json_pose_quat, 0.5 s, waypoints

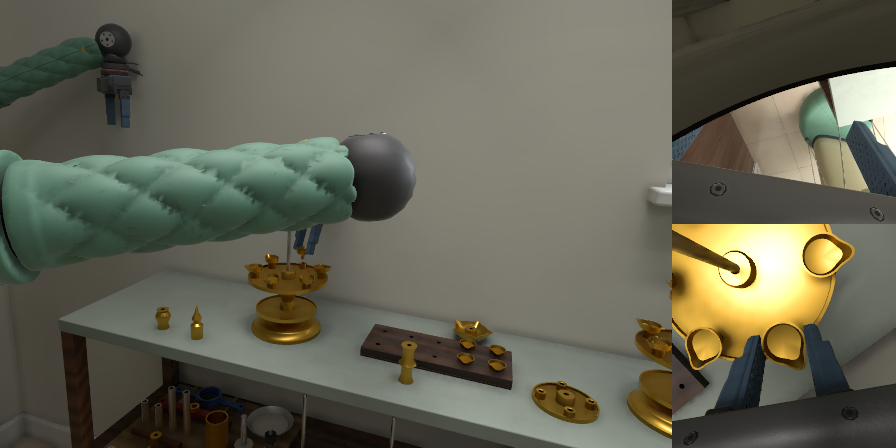R 801 -24 176, -28 -1 -96, -4 100 0, 33. L 561 521 431, 0 0 -100, 0 -100 0, 110. Base. Camera 150 -852 500, 65 72 -24, 75 -66 6
{"right": {"position": [0.801, -0.024, 0.176], "rotation": [0.141, 0.019, -0.990, 0.003], "gripper": 0.033}, "left": {"position": [0.561, 0.521, 0.431], "rotation": [0.001, -1.000, 0.000, 0.001], "gripper": 0.110}, "base": [0.000, 0.000, 0.000]}

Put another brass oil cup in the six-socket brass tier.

{"right": {"position": [0.802, -0.025, 0.168], "rotation": [0.142, 0.014, -0.990, 0.004], "gripper": 0.000}, "left": {"position": [0.562, 0.521, 0.431], "rotation": [0.000, -1.000, 0.000, 0.001]}}
